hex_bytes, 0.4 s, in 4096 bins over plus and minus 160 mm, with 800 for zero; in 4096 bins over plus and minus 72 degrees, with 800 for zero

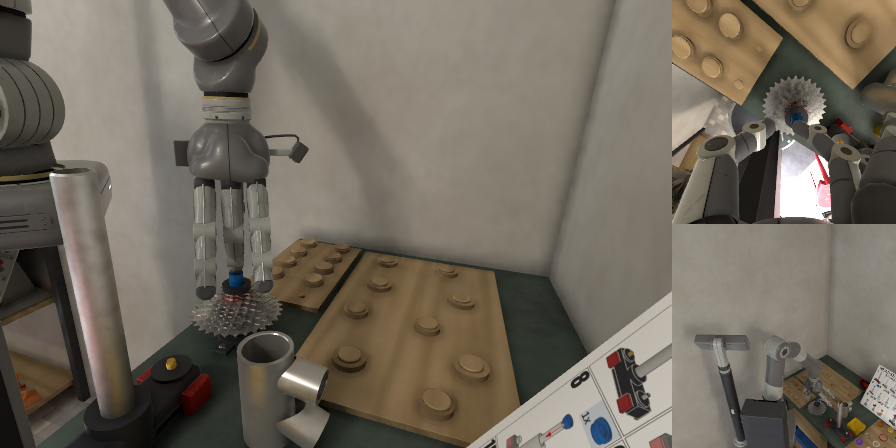R -134 199 468, 0 100 0, 26 0 -97, 22, tips 0 -24 176, 30 124 157, 0 22 178, -30 120 161. Camera 320, 1 31 95, 100 -4 0

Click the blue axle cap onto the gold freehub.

8058068787F97FC7FFD9A8008008008008008008008008008007EB812
